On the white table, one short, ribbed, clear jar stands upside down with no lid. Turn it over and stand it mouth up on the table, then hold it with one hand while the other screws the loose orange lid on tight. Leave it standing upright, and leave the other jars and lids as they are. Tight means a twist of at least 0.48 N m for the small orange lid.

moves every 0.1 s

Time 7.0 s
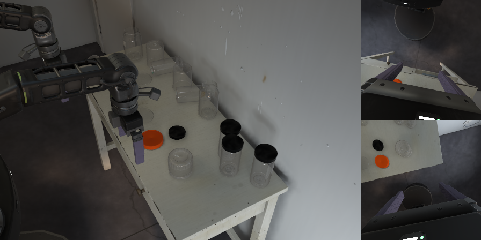C544 R465697428500600500547500412110e391625385 L395705502500600500453500588110e317619476

R499499499 L499499499
R496503502501501502500 L502500499500497500500
R491509506503502504500 L508502500500493500500
R482520512507503509500 L519504500500486499500
R473529519511506514500 L531507500500477499500
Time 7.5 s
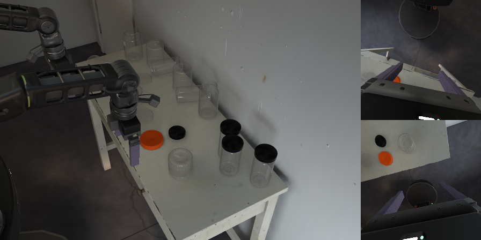C544 R459704432490599508543511410110e392625385 L402707502500600500439500579110e324618470

R468534524515509518500 L538510500500471499500
R466534527517511521500 L541513500500468498500
R468530528517513522500 L540514500500468498500
R472525528517515521500 L539514501499468498500
R478521527516516521500 L537514501499468498500
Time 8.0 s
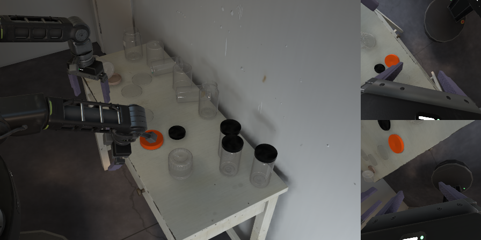C544 R443721447461582542509549413110e400629385 L424715503501600500405502531110e351626459

R485517526516518521500 L535514500499468498500
R492513525516519520500 L534514500500468498500e534524492
R499510524516520520500 L533514500500468498500e532526493
R507509521515521520500e526520493 L531514500499469498500e528526497
R514508519514522520500e528523486 L530516500499470498500e525525502
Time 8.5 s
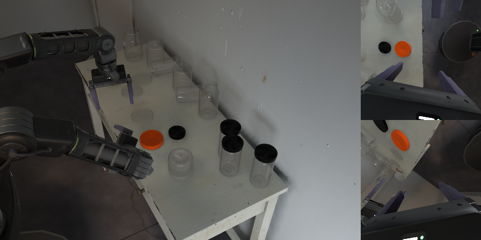C544 R443728460458548577457564437110e412637384 L442724503503600500404503471110e369640456

R521506516513523520500e527524486 L528516500499470498500e520522509
R526505513513524520500e525526485 L526516501499470498500e519522510
R532506510513524519500e524527485 L525517501499471499500e518522511
R538507506512525519500e523529483 L524518500499471499500e517523512
R543509501511525520500e520529484 L523518501499471499500
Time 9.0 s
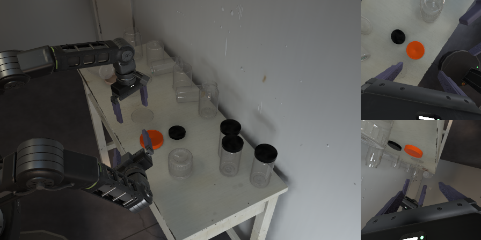C544 R460732466486516598415549480110e425651376 L457734503504600500435503424110e380653461

R546511496510525520500 L521519501499472499500e514526512
R548513493510525520500 L520519500499472499500e512524514
R548516489510526520500 L519519501499472498500e513526514
R547518485509525519500 L518519501498473499500e510531513
R543519482508523517500 L515518501498475499500
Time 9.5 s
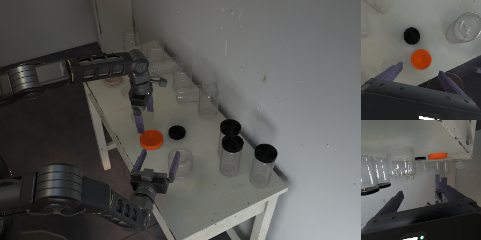C544 R486741460529501596405514529110e433665370 L468745503505600500482501402110e387668468

R534516485506518514500 L511514500499481499500
R521511489504512510500 L506509500500488499500
R510504494502507505500 L502504500500493499500
R503502497
R500500499500501500500
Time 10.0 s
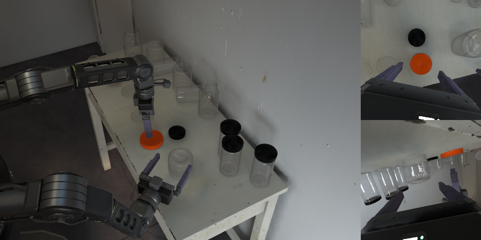C544 R495745455544500590410500544110e435670368 L471749503505600500499500400110e389675471

hold
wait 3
R498498501 L497498501
R498497501
R498498501 L498498501
hold
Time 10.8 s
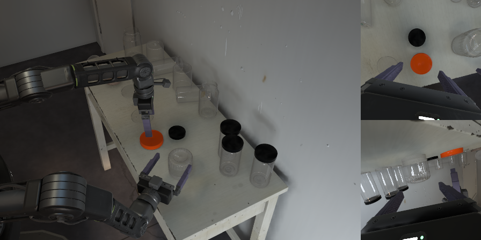C544 R495745455544500590410500544110e434670368 L471748503506600500499500400110e389674471

hold
R500504503 L498506499
R503510508 L498514499
R507518516 L499526499
R510523523500500500491 L498535500500500500493
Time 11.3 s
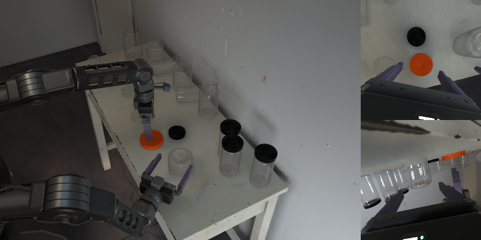C544 R496750459544500590410500544110e436675371 L471755503506600500499500400110e390677470

R511521526 L499536500
R510514524 L500529499
R507507516 L499519500
R504502509 L498511500
R501500505
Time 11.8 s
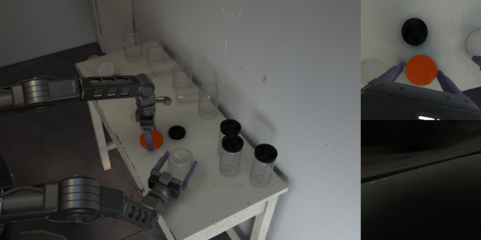C544 R502757470544500590410500544101e438686378 L471769503505600500499500400103e391683471

hold
hold
hold
R499499500500500500495 L499499500500500500495
hold
hold
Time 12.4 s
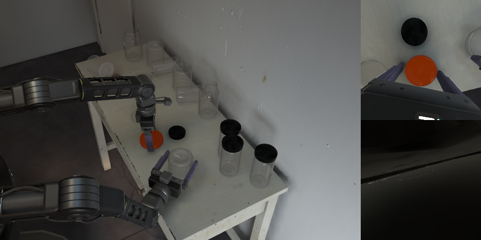C544 R502757470544500590410500544099e438686378 L472769503505600500498500400101e391684471

R498499500500500500495 L498499500500500500495
R498499500500500499495 L498499500500500500495
R499498500500500499495 L498499500500500500495
R499499500500500500495 L498500500500500500495
R499499500500500500495
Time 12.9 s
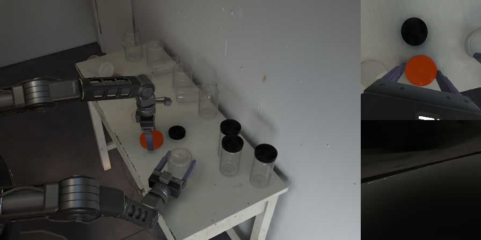C544 R502757470544500590410500544088e438686378 L472769503505600500498500400093e391684471

L498500500500500500495
R499499500500500500495
R499497500 L497495500
R499493500500500500505 L494487500
R497486501502500505500 L488473501
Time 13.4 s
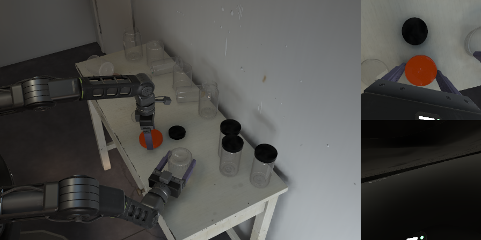C544 R502756470544500590410500544086e438685378 L471767503505600500499500400093e391681470

R495478501506500513500 L478458505
R490478504512501524500 L471454510e487457487
R482484509517502535500 L467461516e486464492
R477490514521502541500 L469471519e487472498
R474495517522502543500 L473480519e489479502
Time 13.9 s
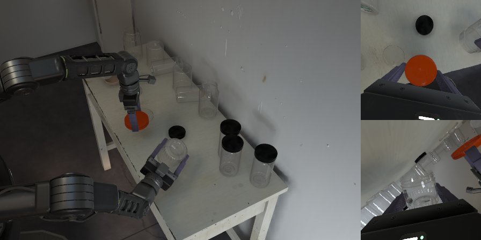C544 R495748474546500589426445539086e437678373 L457747509506600500498500400093e383659464

R472498519523502543500 L477486517500499500500e493486502
R472499520523503543500 L480491516e494490504
R472499521524503542500 L483493514500499501500
R472499521524503541500 L485495513
R473499522525504541500e503520502 L487497511500499500500
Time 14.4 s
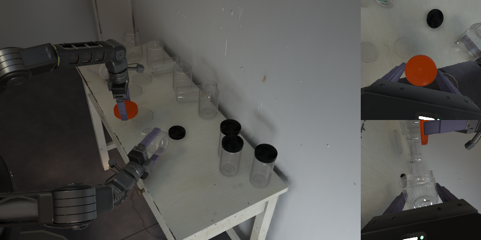C544 R480747485551500586495400502086e438684371 L447742518505600500500500400093e379653466

R475499523525504541500 L489498510
R476500524526504540500 L490499509
R478502524526505539500 L492500509500499500500
R480504524527505539500 L493500508
R484508524528505538500 L493499507
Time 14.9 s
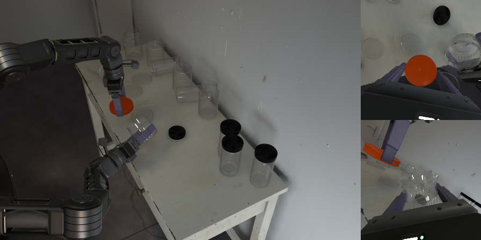C544 R468749498559500581562436455086e438702374 L442742523505600500501500400093e378651468

R487513523528505537500 L494499505
R488518521528505534500 L496500504500499500500
R491518514522504526500 L497500503
R495513506511502513500 L498500502
R498507501504500504500
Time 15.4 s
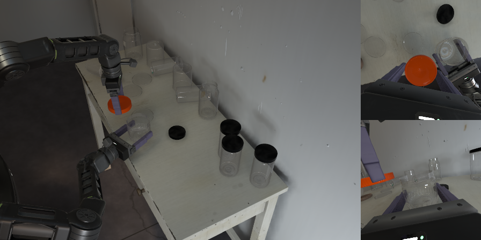C544 R463757508566500576576498434086e432725379 L440742525505600500502500400093e378650469

R499503500501500501500
hold
hold
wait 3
R500499499 L499499499
hold
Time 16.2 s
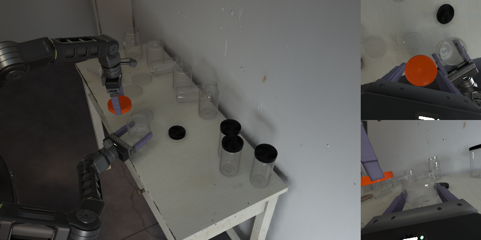C544 R463758508566500576576500434086e432726379 L440742525505600500502500400093e378650469

hold
R499499499
L499500499
L500500498
R499501500 L505499494
R499504500e500499503 L511499488500499500500
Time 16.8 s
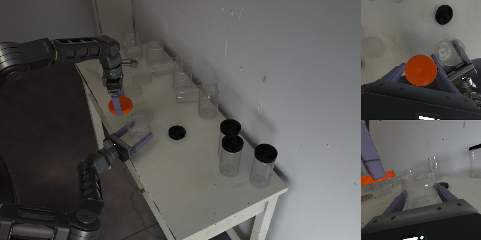C544 R463759507566500576576500434086e432726379 L442742523505600500502500400093e378651468

R499507500 L518500479500496500500
R499509499 L525501472500491500500
R499510499 L526502470500486500500
R500507500 L524503472500483499500
R499504500 L520504477500482499500
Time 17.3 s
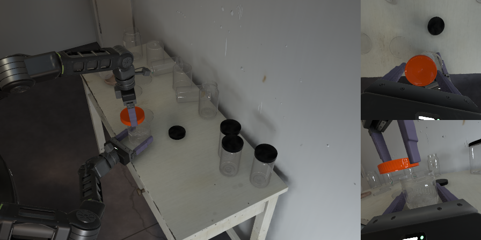C544 R463763507566500576576500434086e431728380 L455744509505600501526500403093e382657462

R499502500 L516506482500482500500
L511508488500486500500
L507508492500492499500
L503508496
L500508499500499500500
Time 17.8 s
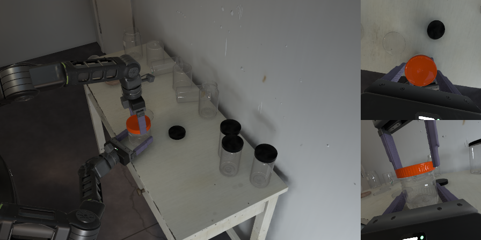C544 R463763507566500576576500434086e431728380 L460749504505600502542500409093e385663459

L499506501
L499503500
L499501499
hold
hold
hold
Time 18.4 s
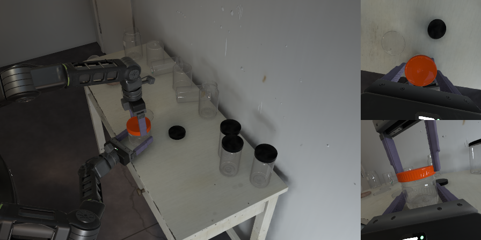C544 R463763507566499576576500434086e431728380 L460750504505600502543500410093e386664460

L499503500
L499506500500504500500
L499505500500522500500e501503503
L500502499500541499500
R499500500500500501500 L499502499500550500500
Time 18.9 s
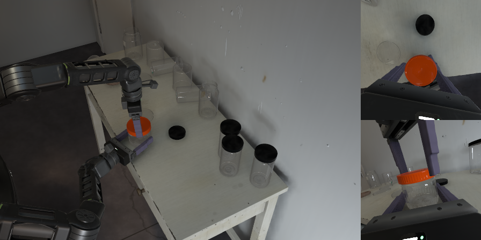C544 R464764507566500575575499434086e431728381 L460752504505600500503500400093e386664461

R499500500500500501505 L499502499500552500500
L499502499500552500500
L499502499499552500500
L499502499499553500500
L499502499500553500500
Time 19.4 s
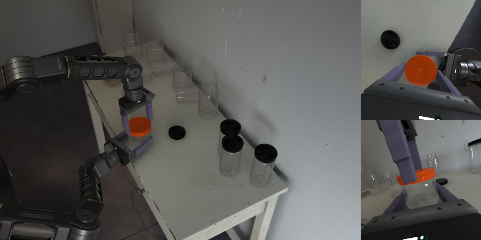C544 R464764507566500575575500434085e431728381 L460752504503600496418500443093e385663469

L499502499500552500500e501506510
L499502500499552500500
L499502500499552500500
L498502499500552500500
L498502500500552500500
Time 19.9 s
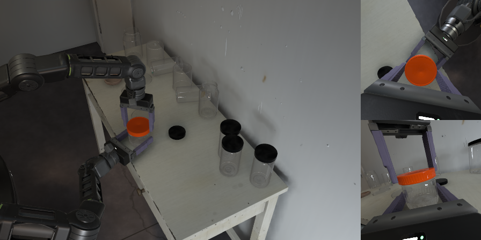C544 R464764507566500575575500434085e431728381 L460752503498600496407500536093e385665474

L499502500500552500500
L499502500500552500500
L499502500500552500500e502505502
L499502500500552500500
L499502500500552500500
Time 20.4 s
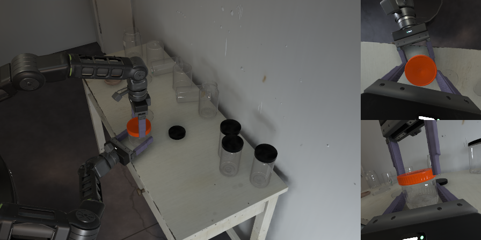C544 R464764507566500575575500434085e431728381 L460752504495600499477500597093e385666476

L499502500500553500500
L499502500500553500500
L499502500500552500500
L499502500500552500500
L499502500500552500500
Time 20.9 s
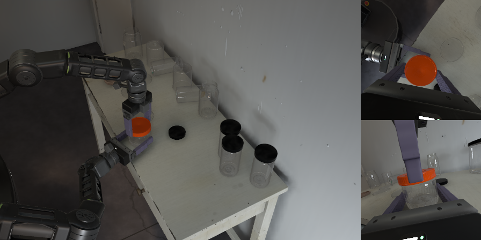C544 R464764507566500575575500434085e431728381 L460752504496600504569500573093e384664478

L499502500500552500500
L499502500500552500500e496494503
L499502500500553500500
L499502500500552500500
L499502500500552500500
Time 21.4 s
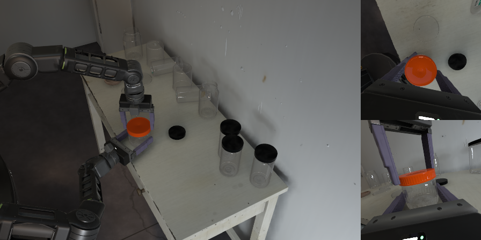C544 R464764507566500575575499434085e431728381 L460752504501600505599500484093e381660482

L499502500500552500500
L499502499500551500500
L499502499500544500500
L499502499500536500500
L499502499500528500500
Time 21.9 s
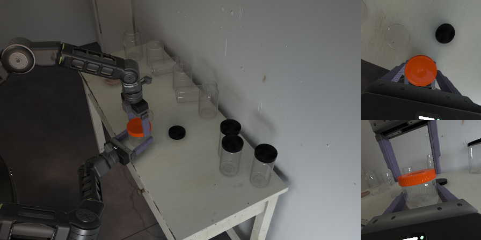C544 R464764507567500574574499433085e431728381 L460753504504600503558500419093e378658487

L499501499500522500500
L499501500500514500500
hold
hold
R498500500501497500525 L499501499500504500517
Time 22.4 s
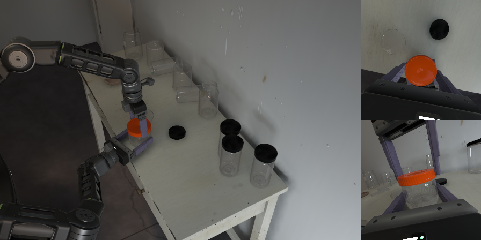C544 R464764507568500574574499432085e431729381 L460753504505600503547500412093e378658489

hold
hold
hold
hold
hold
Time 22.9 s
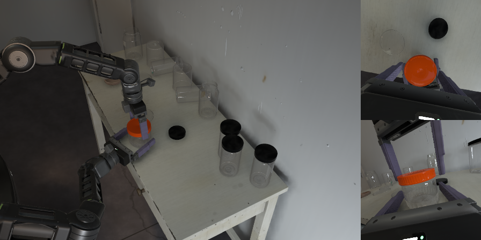C544 R463764507566500575575500434110e431729381 L460753504505600502544500410110e378658489

R498498499 L498498500
R494497494 L498491501500499500500
R489495488 L497482501500497500500
R482494479 L495471505500491499500
R475493471 L490465512499486499500
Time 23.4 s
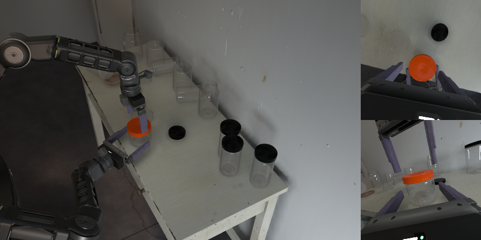C544 R457762500566500575575500434110e431728375 L459744506505600503552500415110e375655489

R470495466 L484467523499487500500
R469498465500500500500 L480474531499491500500e487489508
R477499474e492511475 L483485528
R486499485e491512483 L488494519500499500500
R494499493 L494499510
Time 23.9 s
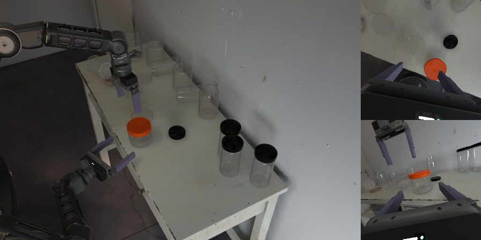C544 R445761487566500576576500434110e429731362 L451734519505600502562498421110e368648493

hold
hold
hold
hold
hold
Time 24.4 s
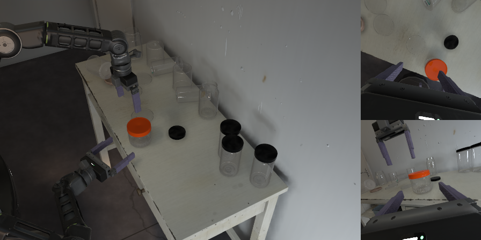C544 R445761487566500575575500434110e429731362 L451735519505600502562499421110e368648493

hold
hold
hold
hold
hold
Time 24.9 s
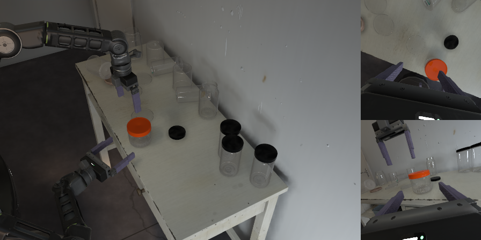C544 R445761487566500575575500434110e429731362 L451735519505600502562499421110e368648493

done
